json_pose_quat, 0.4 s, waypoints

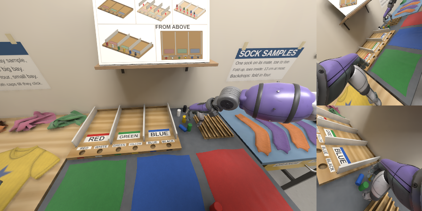R 445 -395 90, 0 0 -100, 99 14 0, 40, tips 15 19 124, 24 75 125, 6 74 125, -10 40 66. L 400 300 202, 0 0 -100, -64 77 0, 96, tips 15 12 123, 21 -106 124, 4 -106 125, -13 -107 122. Base. Head -28 36. Camera 175 -41 492, 71 -38 -59, -47 -88 0
{"right": {"position": [0.445, -0.395, 0.090], "rotation": [0.002, -0.654, -0.756, -0.001], "gripper": 0.040, "thumb": [0.015, 0.019, 0.124], "index": [0.024, 0.075, 0.125], "middle": [0.006, 0.074, 0.125], "ring": [-0.010, 0.040, 0.066]}, "left": {"position": [0.400, 0.300, 0.202], "rotation": [0.001, -0.341, 0.940, -0.001], "gripper": 0.096, "thumb": [0.015, 0.012, 0.123], "index": [0.021, -0.106, 0.124], "middle": [0.004, -0.106, 0.125], "ring": [-0.013, -0.107, 0.122]}, "base": [0.000, 0.000, 0.000], "head": [-0.487, 0.630]}

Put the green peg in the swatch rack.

{"right": {"position": [0.463, -0.402, 0.084], "rotation": [0.000, -0.722, -0.692, 0.000], "gripper": 0.041, "ring": [-0.010, 0.041, 0.066]}}
